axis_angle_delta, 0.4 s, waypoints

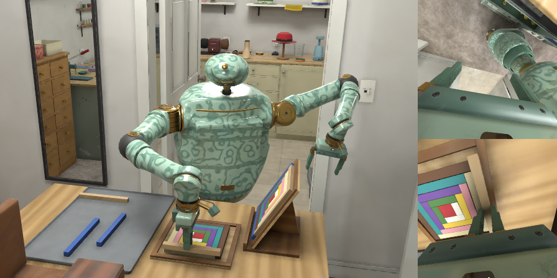R 610 -247 58, 0 0 -100, 91 -41 0, 16. L 259 361 111, -22 -15 -96, -21 -96 19, 110. Base. Camera 1760 -455 806, -92 21 -33, 22 98 2

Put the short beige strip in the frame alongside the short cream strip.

right position: -0.1 0.0 -1.2; rotation: 0.30 -0.56 -0.77 0.3; gripper: 0.9
left position: 0.1 0.0 0.1; rotation: -0.24 -0.81 0.54 0.2
base: 0.0 0.0 0.0
